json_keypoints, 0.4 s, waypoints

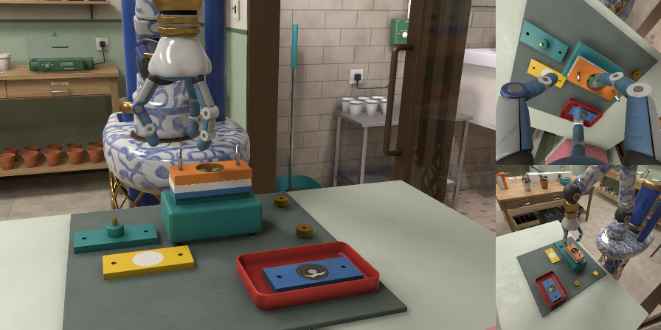R 463 -30 174, -1 1 -100, 0 100 1, 71, tips 0 -43 146, 38 22 147, -38 22 146. Base. Camera 1204 -159 365, -91 29 -30, 30 95 1
{"arm": {"points": [464.7, -30.5, 293.9, 463.1, -75.4, 173.6, 463.4, 15.9, 174.2], "thumb": [0.0, -43.5, 146.3], "index": [37.5, 22.3, 146.5], "middle": [-37.9, 21.9, 146.5]}, "base": [0.0, 0.0, 0.000]}

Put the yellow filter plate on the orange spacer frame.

{"arm": {"points": [523.5, -103.5, 283.0, 522.9, -148.8, 162.9, 523.2, -57.4, 163.2], "thumb": [0.0, -43.3, 146.4], "index": [38.0, 22.8, 146.6], "middle": [-37.6, 21.7, 146.4]}, "base": [0.1, 0.2, 0.000]}
